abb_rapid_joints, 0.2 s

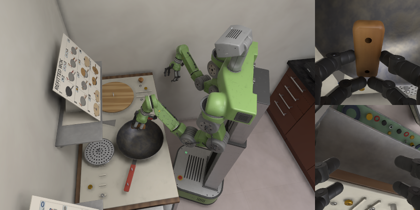R joints 46 -20 75 56 87 -150 -119, 416 -405 65, 23 32 -92, -82 58 0, 66, tips 18 -41 142, 18 41 143, -18 41 142, -18 -41 143. L joints -12 -26 74 81 42 -139 -15, 502 159 142, 37 12 -92, -27 96 1, 27, tips 18 21 147, 18 -22 147, -18 -8 142, -18 8 143. Torso joints 680. Base. Camera 170 883 1327, 16 -61 -78, -96 -29 2
T_ROB_R: MoveAbsJ [46.0,-19.6,74.9,55.6,86.7,-149.9,-119.5], vmax, fine, tool0;
T_ROB_R: g_MoveTo 66.1;
T_ROB_R: Set_thumb [18.4,-40.9,142.3];
T_ROB_R: Set_index [18.4,41.2,142.7];
T_ROB_R: Set_middle [-18.4,41.3,142.3];
T_ROB_R: Set_ring [-18.4,-41.1,142.6];
T_ROB_L: MoveAbsJ [-11.6,-26.5,74.4,81.1,41.6,-139.0,-15.3], vmax, fine, tool0;
T_ROB_L: g_MoveTo 26.9;
T_ROB_L: Set_thumb [18.3,21.2,146.8];
T_ROB_L: Set_index [18.4,-21.7,146.6];
T_ROB_L: Set_middle [-18.4,-8.2,142.4];
T_ROB_L: Set_ring [-18.4,7.8,142.6];
Set_torso [679.8];
Set_base [0.0,0.0,0.0];

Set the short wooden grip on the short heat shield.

T_ROB_R: MoveAbsJ [46.0,-19.6,75.0,55.6,86.8,-149.9,-119.4], vmax, fine, tool0;
T_ROB_R: g_MoveTo 66.2;
T_ROB_R: Set_thumb [18.4,-40.9,142.2];
T_ROB_R: Set_index [18.4,41.1,142.8];
T_ROB_R: Set_middle [-18.4,41.5,143.1];
T_ROB_R: Set_ring [-18.4,-40.6,142.1];
T_ROB_L: MoveAbsJ [-21.4,-25.0,74.2,79.3,40.3,-139.3,-9.9], vmax, fine, tool0;
T_ROB_L: g_MoveTo 11.7;
T_ROB_L: Set_thumb [18.3,10.8,143.4];
T_ROB_L: Set_index [18.4,-7.7,142.5];
T_ROB_L: Set_middle [-18.4,-8.4,142.6];
T_ROB_L: Set_ring [-18.4,7.9,142.7];
Set_base [-0.1,-0.1,0.0];
